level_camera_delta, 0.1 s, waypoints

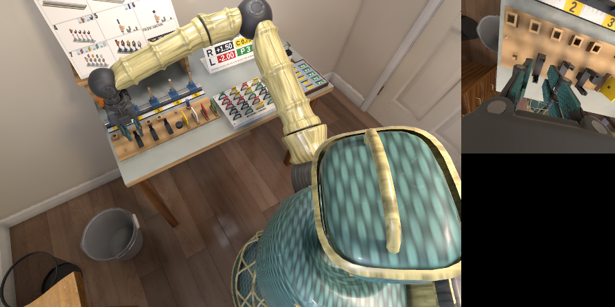R -368 732 536, 0 100 0, 87 1 49, 30. Base. Camera 817, -1 86 51, 100 1 0

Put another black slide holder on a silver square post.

R500535501 B501500500
